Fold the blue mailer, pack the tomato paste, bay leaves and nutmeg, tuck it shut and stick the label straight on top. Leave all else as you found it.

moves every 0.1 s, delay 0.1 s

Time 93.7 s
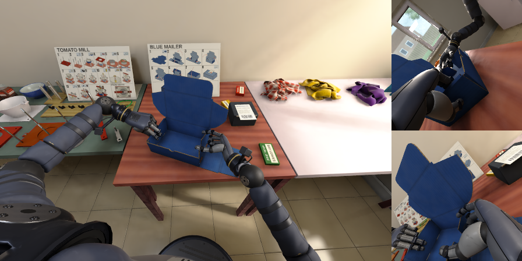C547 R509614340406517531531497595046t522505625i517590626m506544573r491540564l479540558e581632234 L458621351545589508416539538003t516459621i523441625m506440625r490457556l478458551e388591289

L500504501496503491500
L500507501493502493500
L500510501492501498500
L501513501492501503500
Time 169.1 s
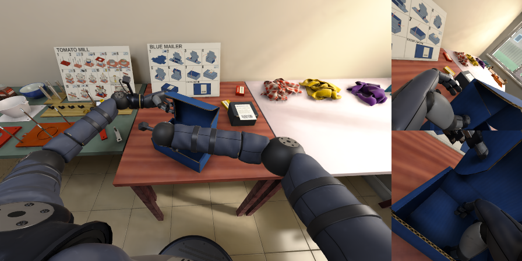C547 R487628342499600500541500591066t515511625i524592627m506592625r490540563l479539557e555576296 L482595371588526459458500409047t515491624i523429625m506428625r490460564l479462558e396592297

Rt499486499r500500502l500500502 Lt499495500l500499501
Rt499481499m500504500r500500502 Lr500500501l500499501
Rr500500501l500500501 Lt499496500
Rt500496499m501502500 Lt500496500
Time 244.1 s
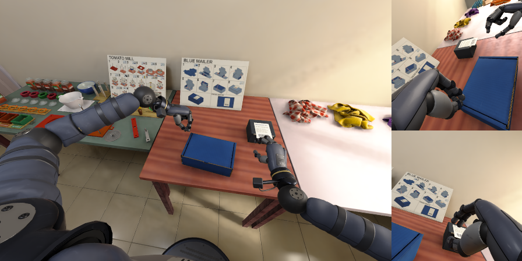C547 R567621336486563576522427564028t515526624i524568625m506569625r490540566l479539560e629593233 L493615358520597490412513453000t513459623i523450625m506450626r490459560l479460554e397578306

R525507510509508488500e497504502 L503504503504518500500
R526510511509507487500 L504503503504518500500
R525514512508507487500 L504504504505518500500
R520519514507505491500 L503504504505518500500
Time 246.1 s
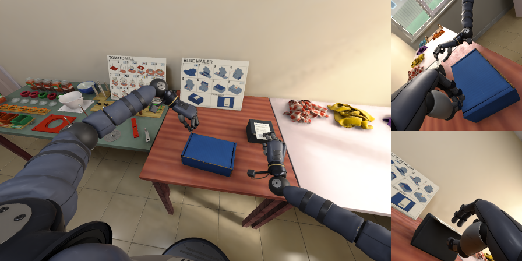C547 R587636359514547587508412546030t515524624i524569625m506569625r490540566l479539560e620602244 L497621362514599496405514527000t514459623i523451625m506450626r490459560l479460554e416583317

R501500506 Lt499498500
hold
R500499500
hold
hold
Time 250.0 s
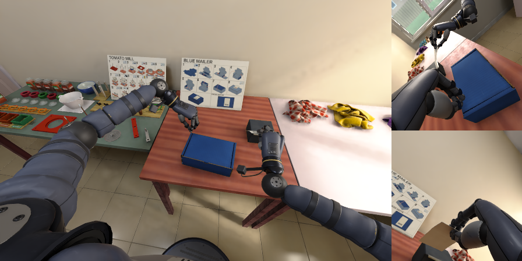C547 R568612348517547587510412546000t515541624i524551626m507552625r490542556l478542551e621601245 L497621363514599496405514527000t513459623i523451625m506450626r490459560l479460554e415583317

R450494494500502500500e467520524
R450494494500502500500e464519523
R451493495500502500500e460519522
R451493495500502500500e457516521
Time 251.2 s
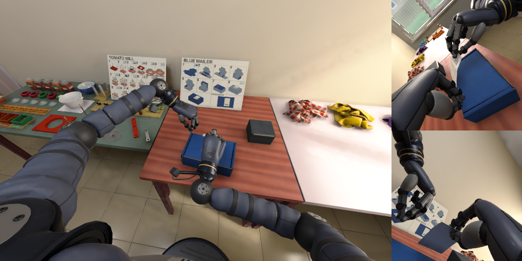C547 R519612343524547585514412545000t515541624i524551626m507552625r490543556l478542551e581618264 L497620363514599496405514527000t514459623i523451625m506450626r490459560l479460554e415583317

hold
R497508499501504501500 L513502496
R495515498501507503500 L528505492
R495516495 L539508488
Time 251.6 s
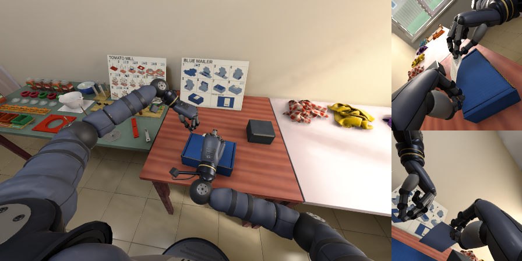C547 R519613343526547584515412544000t515541624i525551626m505552625r490543556l478542551e579619263 L499621362514599496405514527000t514459623i523451625m506450626r490459560l479460554e417583317

R498514494500502501500 L543508487
R499515493498501501500 L541508487
R498516492496500501500e499503495 L535509489e521503505
R498515492490499503500e500503495 L523512493500500500500
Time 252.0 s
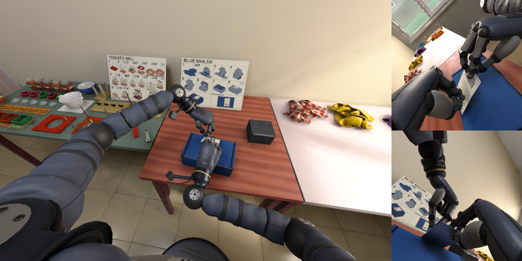C547 R517620340529548583520413544000t515541624i525551626m505552625r490543556l478542551e574622261 L516624357513599496405514528000t514459623i523451625m506450626r490459560l479460554e426587320

R498512494486499505500e499504495 L512513496
R499506496491500504500e499502497 L504509498
R499502498497500501500e499500499
L500500500
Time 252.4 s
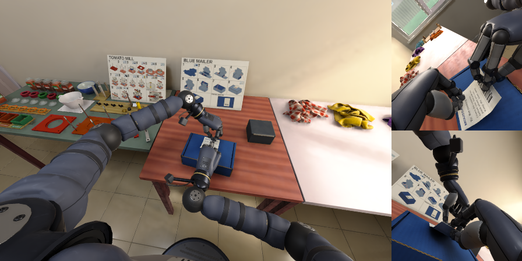C547 R516626337525561575524421556000t515541624i525551626m505552625r490543556l478542551e574623259 L523629354513599495405514528000t514459623i523451625m506450626r490459560l479460554e431588320

hold
hold
hold
L500499500
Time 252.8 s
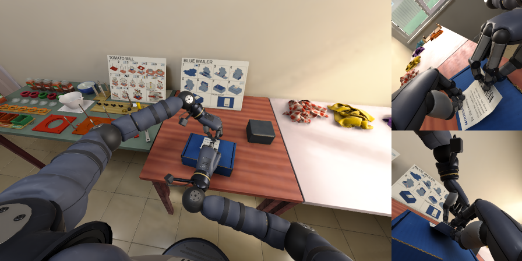C547 R516626337525562575523421557000t515541624i525551626m505552625r490543556l478542551e574624259 L523629354513599496405514528000t514459623i523451625m506450626r490459560l479460554e431588320

L500498499
Ri497491496m500493496
hold
hold
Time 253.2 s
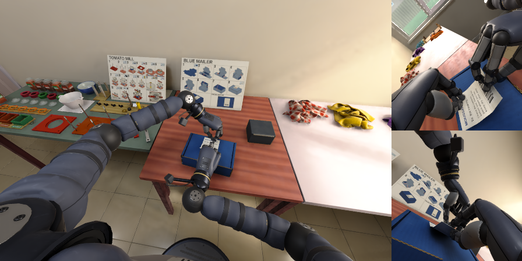C547 R516626337525562575523421557000t515541624i525550626m505552625r490543556l478542551e574624259 L523629354514599496405514528000t514459623i523451625m506450626r490459560l479460554e431588320

L500505500
L500510500
L500511500
L500510500
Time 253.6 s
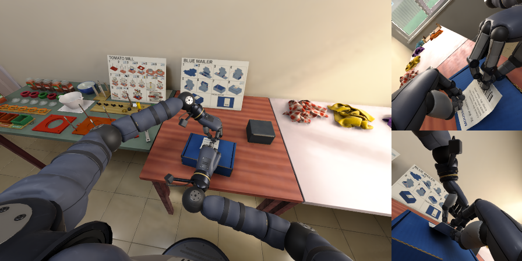C547 R516626337525561575523421557000t515540624i525550625m506552625r490543556l478542551e574624259 L523631354514599496405514528000t514459623i523451625m506450626r490459560l479460554e431589320

L500510500
L499511500t500493498i499504499m499504498l500500501
L499511500t502481492i497510496m499510495
Lt504471485i496515493m499515491r500500499l500500499
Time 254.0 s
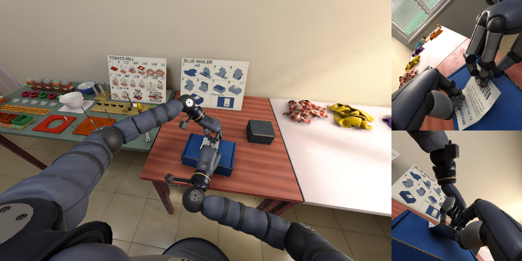C547 R517627337525561575523421557000t515540624i525550625m506552625r490543556l478542551e575624259 L524633355514599496405515528000t514458622i523451625m506450625r490459560l479460554e432590320

Lt505472485r500499497l500499498
Lt505473486
Rt502510497i497494498m500494497 Lr500499497l500499498
Rt501503499i499498499m500498499 Li498515492l500499498
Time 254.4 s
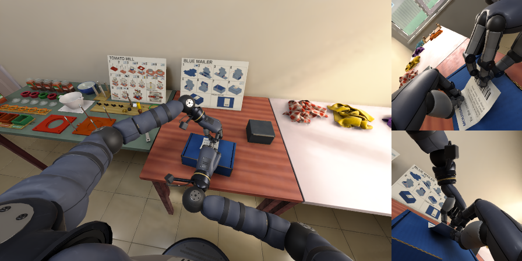C547 R516626337525561575523421557000t515540624i525550625m506552625r490543556l478542551e574624259 L524633355515599496405515528000t513454621i521451625m505451624r490458558l478459553e432591320

Rt500499500i500501500m500501500
Rt500498500i501503500m500502500
Rt500497500i501504500m500504500 Lt505474487i497515493
R500500501t500496500i501504500m500505500 Lr500499499
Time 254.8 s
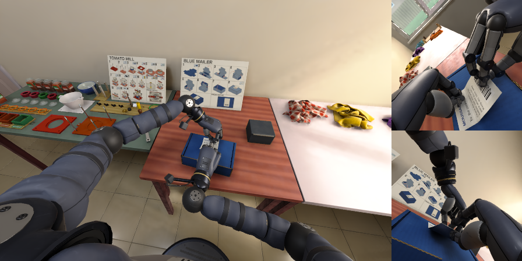C547 R516626337525561575523421557000t515539624i525551625m506553625r490543556l478542551e574624259 L524633355515599496405515528000t514453621i522451625m505451624r490457556l478458551e432591320

Rt500486500i500512500m500512500r500498504l500498504
Rt501484499i500514500m500512500l500499503 Lt505475486
Rt501484499r500498507l501498506
Rt501490499i499506500r500500504l501500503
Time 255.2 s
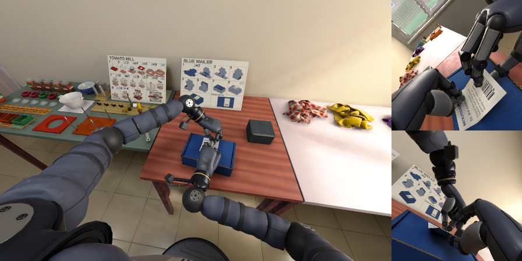C547 R517626337525561575523421557026t514524624i525565625m506566625r490541559l478540554e575624259 L524633355515599496405515528000t514453622i523451625m505451624r490457556l478458551e432591320

Rt501494500r500500504l500500503
Rr500500502l500500502
Rt502499500i499500500r500500502
R498501498t502501500r500500502
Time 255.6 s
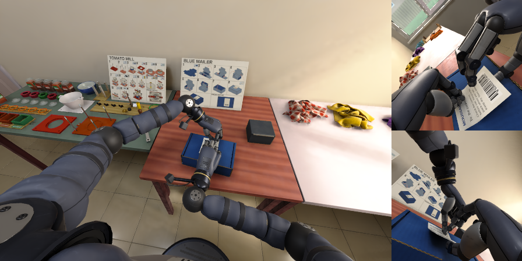C547 R517626337525561575523421557035t514517624i524568625m506568625r490541564l478540557e575624259 L524633355515599496405515528000t514453622i523451625m505451624r490457556l478458551e432591320

R498502496t502503500l501500501
R498503493t500506501r500499501
R498505492t499507501r500499501
R497504488l500499501
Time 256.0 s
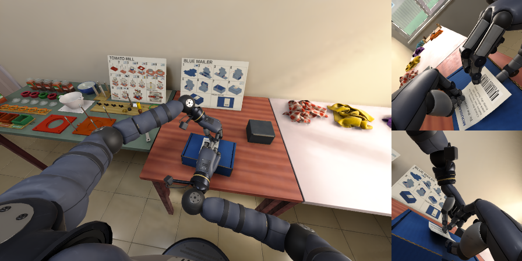C547 R516627335525561575523421557033t516520624i524568625m506568625r490541566l479540559e574624258 L524633355515599496405515528000t514453622i523451625m505451624r490457556l478458551e432591320

R498501485 Lt504482491i497511495m500511495r499499498l500499498
R507495483499500501500 Lt502490495i499506497m499506497
R520490483498499502500e524499491 L498508500t501499499i501502499m500502500r500499498
R534489487496496504500e541493489 L498500500t501504500i502499500m502498501
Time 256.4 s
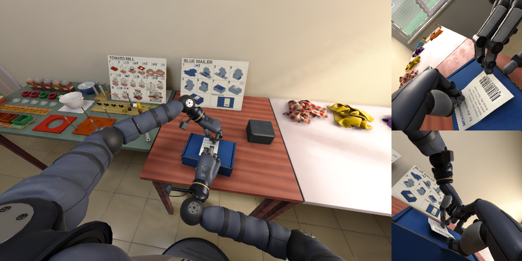C547 R516627328525562575524421557028t515525625i524568625m506568625r490540566l479539560e576626255 L524633355515599496405515528000t513453622i522451625m503452624r490456554l477457550e432591320

R544489491494494506500e553487484 L498493497t502492496i499505498m501504498r500501503l501502502
R548489493494493507500e558481480 L497492488t503480490i496511495m501511494l501502503
R548490494494492507500e558475478 L495496481t504474486i495514493m500514491l501501502
R547490494493493507500e557470475 L495505484t504476487r499500500
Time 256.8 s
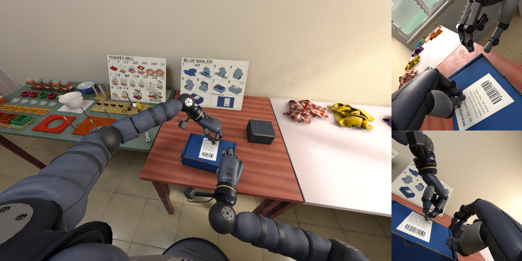C547 R536622323511570570525429566028t515525625i524568625m506568625r490540566l479539560e603617245 L522631351513599496405514528000t514452621i524452625m504451624r490457557l478459551e427590318

R545491495493493507500e553464473 L497510493t504476488i496514493m500514492r500500499
R541492497494494507500e547462472 L499510499i497516492
R536493497495495506500e538463474 L500506500l500500499
R528495497496496504500 L499499500t504480489i498514494m499511494r500499498l500499499
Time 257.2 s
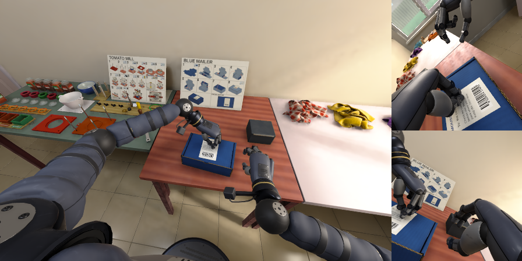C547 R552618321498577564525438575028t515525625i524568625m506568625r490540566l479539560e620605236 L521634348514599496405514528000t514451621i522450625m505452624r490457556l478459551e426591318

R521497499497497503500 L498492498t502489493i498508497m499507496l500499498
R511498500498498502500 L496491489t499497497i498502499m499504498r500499498l500499498
L495497481t498506501i498498501m498499501r500499498
L495505485i499498501r500500501l501501501
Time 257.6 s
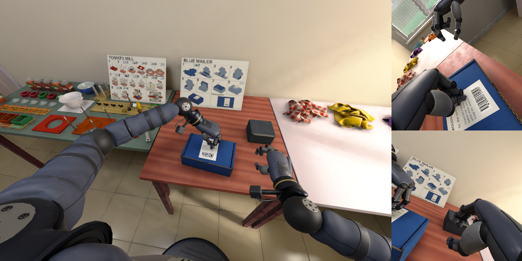C547 R561617319490579560524443579028t515525625i524568625m506568625r490540566l479539560e629595228 L520631344513599496405514528000t515451620i525452625m504452624r490456554l478457549e423591316

L498510493t499505501r500501503l501501503
L500510498r500502505l501502504
L500506500t499504501l501501504
L499498500t499504501r500501503
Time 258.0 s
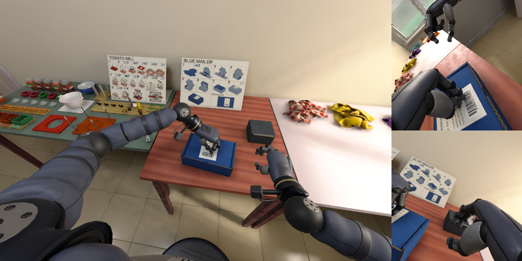C547 R561616319491579560524443579028t515525625i524568625m506568625r490540566l479539560e629595228 L520634341514599496405514528000t515454621i525450626m505452624r490457557l478459552e422592316

L498491498i500499500m500497502
L497491490
L495497482i501499500
L495505485
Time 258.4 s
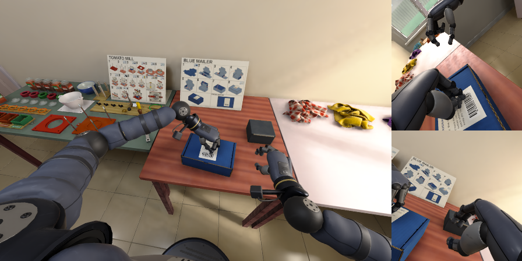C547 R561617319491579560524443579028t515525625i524568625m506568625r490540566l479539560e629595228 L519631339514599496405514528000t515455621i525449626m505451625r490458560l479459554e420591315

L497510493
L500510498i500501500e499501499
L501507500i499501500
hold
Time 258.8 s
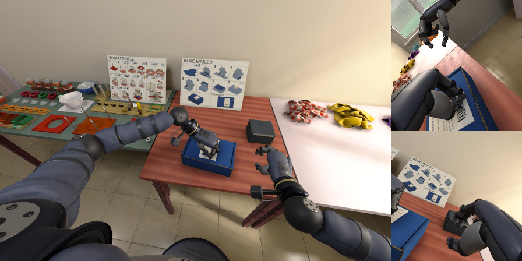C547 R561616319491579560524443579028t515525625i524568625m506568625r490540566l479539560e629595228 L518634335514599496405515528000t515456621i526449626m505452624r490458560l479459554e418592314

Li499501500
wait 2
Li499502500
hold
R501501502 Lt499502500
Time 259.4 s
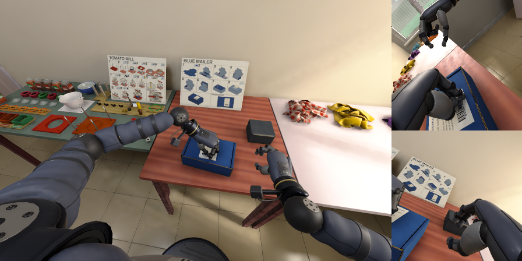C547 R561616320491579560524443579028t515525625i524568625m506568625r490540566l479539560e629595229 L518634335514599496405515528000t515456621i525449626m505452624r490458560l479459554e418592314

hold
hold
hold
Rt500496500i500504500m500505500 L499498501t499502501m499497502
Rt500489500i500511500m500512500 L498489501t499508502i500497501m499491503r500500502l500500501
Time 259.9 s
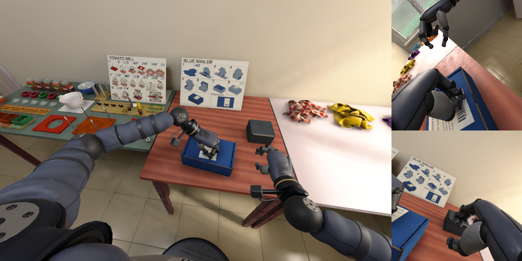C547 R562617320491579560524443579028t515525625i524568625m506568625r490540566l479539560e629595229 L518634335514599496405515528000t515457621i525449626m505452624r490458560l479459554e418592314

L495478502t499518503i501487502m499484503l501502503
L488471503t500523502i501477502m500478501
L475471507i501481499m501483499r500500502l500500502
L463475510i499487499m502488499r500500502l500500502
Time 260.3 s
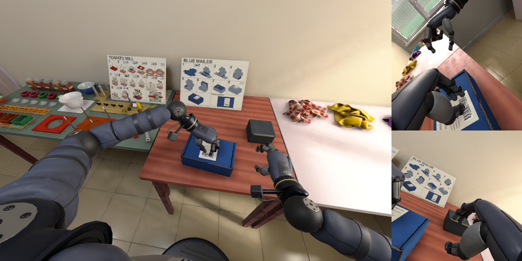C547 R561617320491579560524443579049t515515625i524578625m506579625r490540566l479539560e629595228 L515626336514599496405514528020t514472623i526438627m503436627r490458562l479461557e415588314

L457479513i498495498m502495499
L457483513r500500502l500500502
L460486512e477485490
L466488510r500501501l500500501
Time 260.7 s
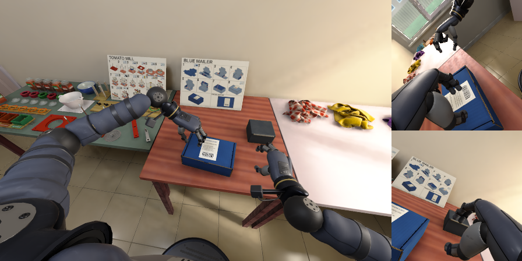C547 R562617320491579560524443579050t515514625i524579625m506580625r490540566l479539560e629595228 L498616341514599496405514528041t514482623i524426626m506425626r490458564l479461559e404582310

L473490508t501499501m501501499r500501501
L480493506
L489496503
Lt500499500
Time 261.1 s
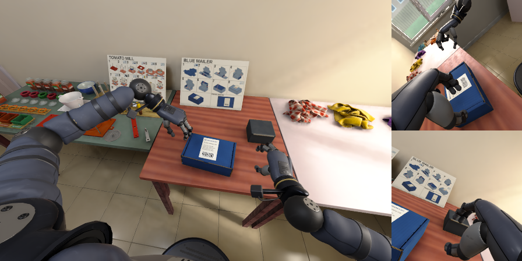C547 R562616320491579560524443579050t515514625i524579625m506580625r490540566l479539560e629595228 L485611345514599496405514528041t515481624i524426625m507426625r490459566l478461560e397578306

hold
hold
hold
hold
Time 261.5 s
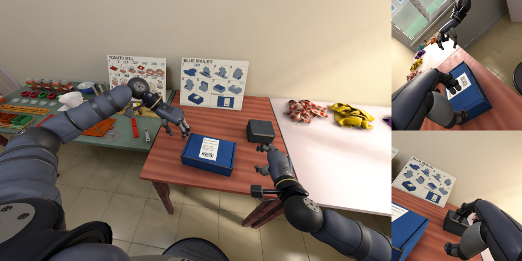C547 R562616320491579560524443579050t515514625i524579625m506580625r490540566l479539560e629595228 L484611345513599496405514528040t515480624i524426625m507426625r490459566l478461560e397577306

R499500499 L500500500
hold
hold
hold
hold
